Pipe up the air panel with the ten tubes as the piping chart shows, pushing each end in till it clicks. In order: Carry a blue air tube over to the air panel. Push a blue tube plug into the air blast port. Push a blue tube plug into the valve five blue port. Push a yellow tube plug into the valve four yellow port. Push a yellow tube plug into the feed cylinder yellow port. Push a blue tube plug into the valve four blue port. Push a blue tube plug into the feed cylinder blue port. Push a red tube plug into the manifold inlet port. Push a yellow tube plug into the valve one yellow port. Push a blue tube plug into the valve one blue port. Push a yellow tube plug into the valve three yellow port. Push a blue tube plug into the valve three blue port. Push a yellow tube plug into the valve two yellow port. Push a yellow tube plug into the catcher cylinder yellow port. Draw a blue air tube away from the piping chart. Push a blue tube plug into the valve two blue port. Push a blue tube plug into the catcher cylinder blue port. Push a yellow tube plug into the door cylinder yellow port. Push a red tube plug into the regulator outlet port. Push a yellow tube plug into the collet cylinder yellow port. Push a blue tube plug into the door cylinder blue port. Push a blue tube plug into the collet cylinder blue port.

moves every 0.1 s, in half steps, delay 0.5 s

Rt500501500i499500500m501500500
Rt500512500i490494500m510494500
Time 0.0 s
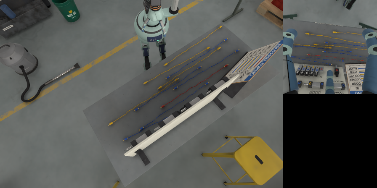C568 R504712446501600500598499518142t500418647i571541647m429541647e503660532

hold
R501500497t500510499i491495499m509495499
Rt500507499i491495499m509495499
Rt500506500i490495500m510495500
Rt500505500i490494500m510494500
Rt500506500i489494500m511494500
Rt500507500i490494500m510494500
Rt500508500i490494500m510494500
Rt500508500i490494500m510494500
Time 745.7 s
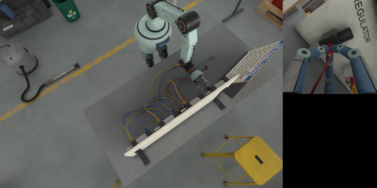C568 R592789370555511417431450448006t500489646i509505646m489506646e551698436

R501500497
R495500504t500517489i477488483m524487483
R495500504t500506497i492495496m509495496
Rt500499500i501500500m499500500
Rt500497500i502501500m498502500
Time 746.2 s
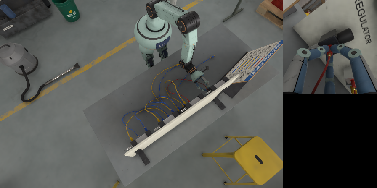C568 R593789369555511417431450448006t500490645i509505645m489506646e551698436

R499502503m498501499
hold
R498498505t500496500i504503500m496503500
R489492517t500492501i508505500m494504501
R476484534500498500500
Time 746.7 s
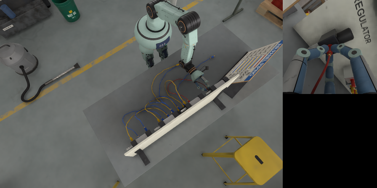C568 R593789369555511417431450448009t500488646i510505646m488506646e551698436

R461472552503490501500i505503500
R448464563505482502500t500498500
R440462564508474506500m499501500
R438466560509466507500t500499500
R439472555510462509500
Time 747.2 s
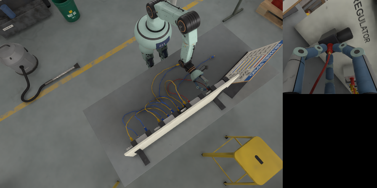C568 R591789371555511417431450448019t500483646i515508646m484509646e551697436

R442480552510462511500
R443484550508462512500
R445488547508462512500
R444490545508462512500
R446494545507462513500
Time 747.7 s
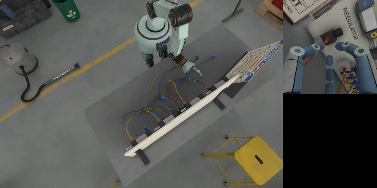C568 R578780388568518429444450434029t500478646i520511646m480511647e536683437

R448500544505462513500
R447502542505462515500
R447506542505462515500
R446512545503462516500
R446518545502462516500
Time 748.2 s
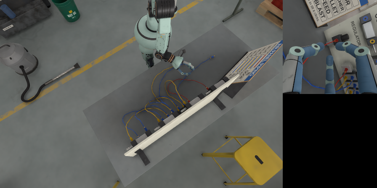C568 R563777402585531457475452416030t500477647i520511646m480511647e514672441

R446524545501462515500
R449536543501462515500
R453550542499464515500
R464564536498466513500
R476574529498468513500
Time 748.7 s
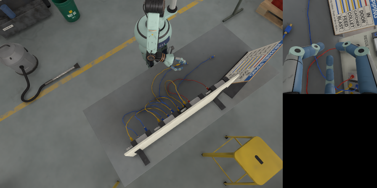C568 R549778415589543488510455411030t500477647i520511646m480511647e502668445

R493566517497478510500
R506550511498488505500
R506528506499494504500
hold
hold
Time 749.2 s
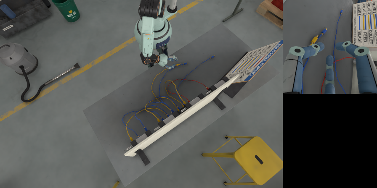C568 R537790427582555516543458420030t500477647i520511646m480511647e496673440

hold
R511502502t500511500i491495500m510495500
R527504505
R539508508t500503500i497499500m503499500
R542514511t500504498i494497498m506496497
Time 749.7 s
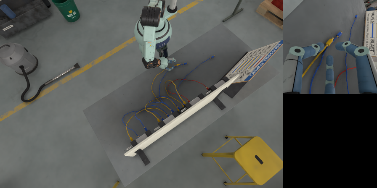C568 R536801430577559525554459426030t500477647i520511646m480511647e497680434

R537520508t500502500i497498500m502498500
R527524505t500504499i497498499m504497499
R516524503t500505498i495497497m506497497
R507520502t500499500i501501500m500501500
Rt500501500i498499500m502499499
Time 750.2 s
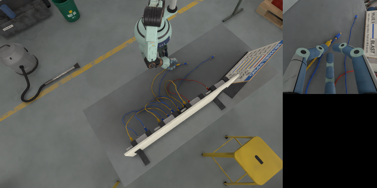C568 R541802431577559525555460427013t500486647i513508646m488508647e501681434

R498506501t500503499i495497498m505495497
R496504508t500505498i491495496m508493495
R493504515i493496496
R489502523m507491495
R487498524500500500500t500504498m506493496
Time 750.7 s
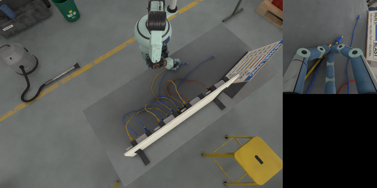C568 R548807433577559525554460426004t500490645i509505644m493507645e505685430

R486484514t500500499i499500499m501496499
R481470500t500491501i506505501m491501501
R464468489t500486502i512509502m486505502
R450478484i511508503m486505503
R452490483i508505502
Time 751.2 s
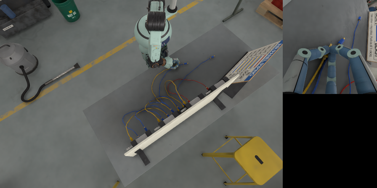C568 R546808436577559524554460426000t500492644i507503644m496508644e504685430

R464498487t500497501
R481502494
Rm499500500
R500500500
hold
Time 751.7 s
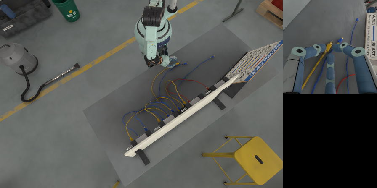C568 R538802435577559524554459426022t500480646i516509646m485510646e498680434

R502500499
R513504495500494500500
R523510494500488500500
R527510493500488500500
R521508495500490500500
R511504496
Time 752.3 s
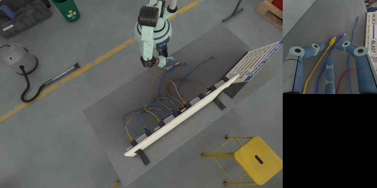C568 R533801434577559524554459426030t500477647i520511647m480511647e494680435

R504502499500498500500
R500500500
hold
R503500501t500502500m501499500
R513502506t500505498i495497498m506497497
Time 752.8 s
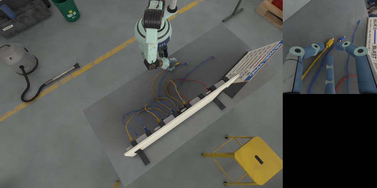C568 R539803432575559531561460432030t500477647i520511647m480511647e499683432

R523508511t500503500i497499500m503499500
R529516515t500503499i496498499m504498499
R529524515t500499501i501501501m498501501
R519526510t500500501i500500501m499500500
R508524504t500504501i496498501m503498501
R503518501t500503501i496498500m505496501
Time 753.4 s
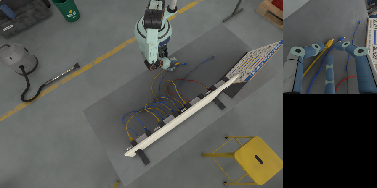C568 R540804433574559531561460432027t500479647i519511646m481510646e501683432

R504516499t500501502i495497500m501496501
R503516497t500494503i495497500m495497501
R505516496t500496502i499499499m498494499
Rt500499501i496497497m503491498
R505512496t500502500i493496495m507488496
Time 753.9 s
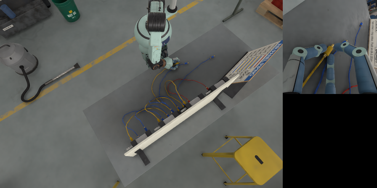C568 R545808436575559532561460432017t500486645i516510647m487511645e504687429

R505510496t500503500i491495495m509487495
R505508496t500503499
R505508496
R505508496
hold
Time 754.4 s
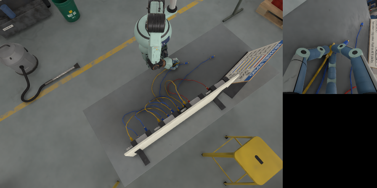C568 R545809436575558532561460432009t500491643i510506646m491513646e504688429

R503506497
hold
hold
R504502499
R504498499
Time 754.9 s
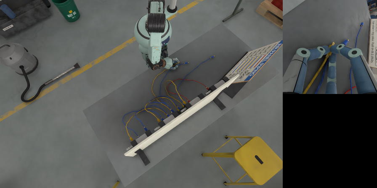C568 R545809436575559532561460432006t500491644i509504644m492512646e504687429

R502490499
R499480498
R497468497t500504499i499500500m504492497
R495456498t500500501i502502501m500497499
R493454498t500501500i500501501m502498499
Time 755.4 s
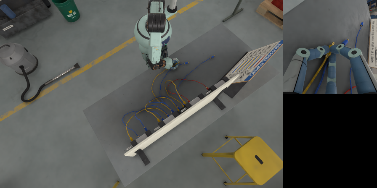C568 R545809436575559532561460432006t500490644i508504644m492512646e504687429

R493456498t500498501i503503502m499500501
R497474499t500502499i498500500m503498499
R500492500t500500501i502501502m498501501
Rt500501500i499500500m501499499
Rt500504498i495497497m506497497
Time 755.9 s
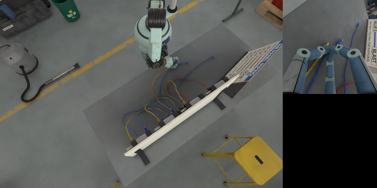C568 R545802435574559531561459432000t500490645i506503643m493504645e505681433

R501502502t500498501i502501501m498501501
R507514502
R514528504i503502502
R514538504m498501501
R510544503
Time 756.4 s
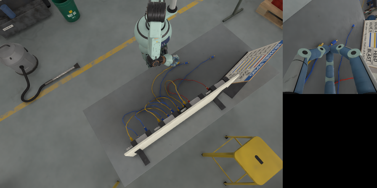C568 R544796435574559531561459432002t500490646i508504645m493504645e504676437

R504538501
R502526499
R501514502
R499506503
R493502511m499500500
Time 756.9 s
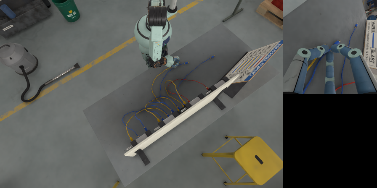C568 R547803436574559532561460432006t500489647i510505646m491505646e506680434

R488502521
R485502529m498498500
R484498527t500493500i505503500m492500501
R484482514t500486500i510506500m485503500
R483468500t500486500m485505500
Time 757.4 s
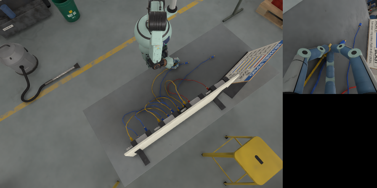C568 R547807436575559532561459432006t500490646i510506647m491507646e506685430

R468470486t500494500m493504500
R452480479m500502500
R453490481t500502500
R466498487
R482500491t500501500
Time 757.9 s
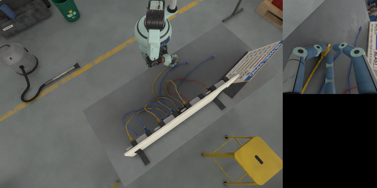C568 R543805442574559531561459432023t500479647i516509646m483509646e503683432

hold
R500500500
hold
R503502501
R514504504500498500500
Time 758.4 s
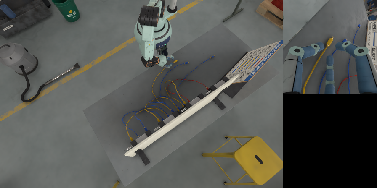C568 R533801437575559531561459432030t500477647i520511647m480512646e495680435

R526506508500494500500
R536510511500488500500
R537516510500484500500
R533524510500486500500
R527530510500490500500
R517530505
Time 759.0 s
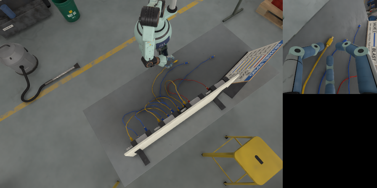C568 R534802438574559532562460433030t500477647i520511647m480512646e496680434

R507524502t500506500i495497500m504497500
R502520499t500509501i490494500m508494501
R504518499t500507502i490494500m506492501
R504514499t500495502i498499498m497496500
R504514499t500495500i497498496m499493497
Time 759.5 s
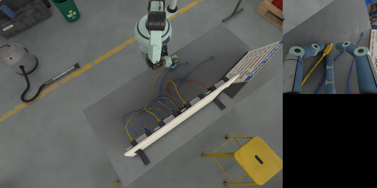C568 R543807441570559541569460440029t500478646i520511647m481512646e504685431

Rt500498499i494497495m503490495
R503510497m504490496
R501508496t500500502
R501506496t500500501
hold
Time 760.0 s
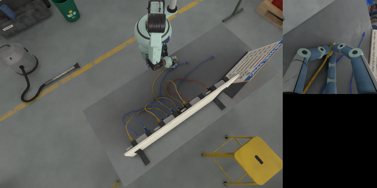C568 R543809441570558541569460440010t500492643i512507646m490513646e505688429

R503504497
hold
hold
R501504497
hold
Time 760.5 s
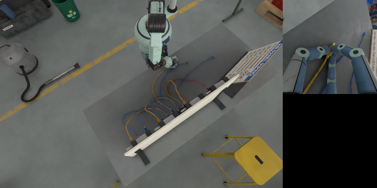C568 R543809441570559541569460440007t500491642i509505643m491513644e505688429

R501500497
R499496498
R500488500i499499500m505493497
R498480501t500504499i502500501m505495498
R497468499t500501500i503501502m500498500
R494456496i503502502m499498500
R494452496
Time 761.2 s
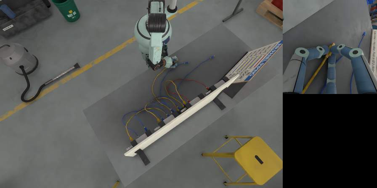C568 R543809441570559541569460440007t500490643i508504643m490511644e505687429

R495458498i500501501m501497500
R496474499t500501500m502497499
hold
Rm503498499
R502500499
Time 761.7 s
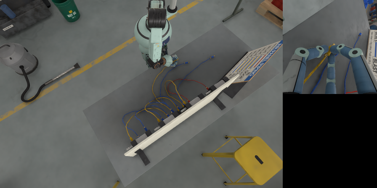C568 R543802440570559540569460440009t500488645i509504644m489511645e505681433

R504498499t500502499i499499499
R518496491500498500500
R534494482500496500500
R553494471500496500500
R568494463500496500500t500502499
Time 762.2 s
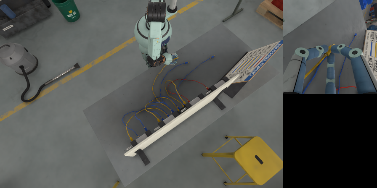C568 R542796440570559540569460440010t500487645i509505645m488510646e505676437

R575496459500496500500t500503499
R574500457500496500500t500504498i498499499m503497498
R574508457499496498500t500505498i497499499m505497498
R571520456499496498500t500506497i496498498m506496497
R562534459500492500500t500506497i496498498m506495497
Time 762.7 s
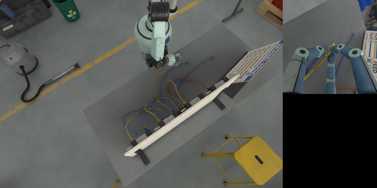C568 R549795436569559542570460441009t500487645i508505644m489511646e510676437

R549544466500488500500t500507497i496497498m507494496
R536546475499486498500i497497498
R521538486497488499500t500507497m507494496
R509520495t500505497i499498499m505495497
Rt500504498i501499500m503496498
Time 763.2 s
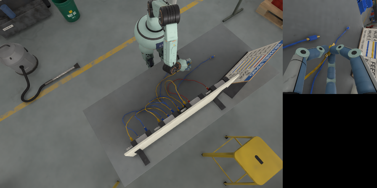C568 R569796425567559546573460445006t500489645i507504643m490511646e523682434

hold
hold
Rm504495498
Rt500501500i501501501m501495499
R501502497500506500500
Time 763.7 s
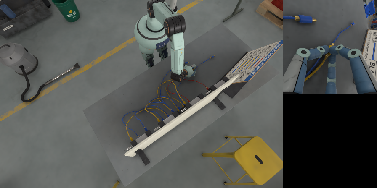C568 R578806419562559552578459453005t500490644i506503643m491512646e530694429

R501504497500510500500
R501504497500508500500
R500506500
R500506500
R500504500t500502499m501497499
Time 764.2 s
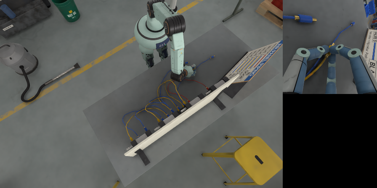C568 R578806419562559552578459453006t500489645i507503643m490512646e530694429

R500502500t500501500m500499500
Rt500499500i501501500m499501500
Rt500497500i503502500m498501500
hold
Ri502501500
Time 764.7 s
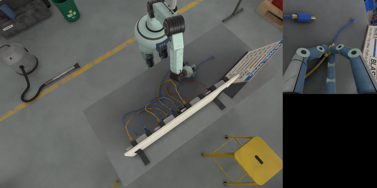C568 R578807419565559549576459449007t500488646i507504644m490511646e530694429

R501502502
R503504503t500499500i501501501m500499500
R508508506
R506510504m500499500
R503514503t500501502i499500502m502494501
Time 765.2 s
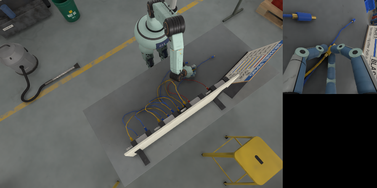C568 R578807419565559549576459449012t500486646i509505644m488512646e530694428

R503514501t500495503m497496501
Rt500495503i501501501m498495500
Rt500497501i497498498m501493497
R503510501t500501499i493496495m506491495
R502508499t500502499i491495494m508489494
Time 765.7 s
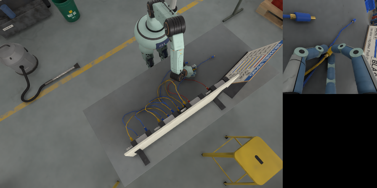C568 R579808419565559549576459449012t500487644i511506645m488512646e530695428

hold
R502506499m507490495
R502504499
hold
R503502501
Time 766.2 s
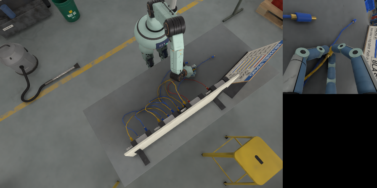C568 R579809420565559549576459449010t500490643i511506646m489512646e530696428

R503498501
R500496500
R500492500t500503499i496498498m507492496
R500484500t500502499i498499500m505494497
R497470499
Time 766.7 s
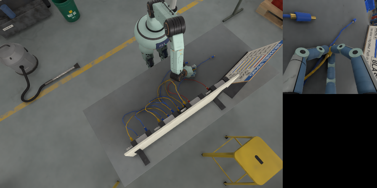C568 R579808419565559549576459449008t500489644i509505644m489511646e530695428

R494458496
R494454496i498500499
R494456496
R497472499
hold
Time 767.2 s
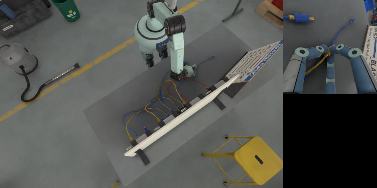C568 R579806419565559549576459449008t500487645i508504643m488509646e530694429

hold
hold
R495490498502508499500
R492476494503518501500
R487466494503524501500
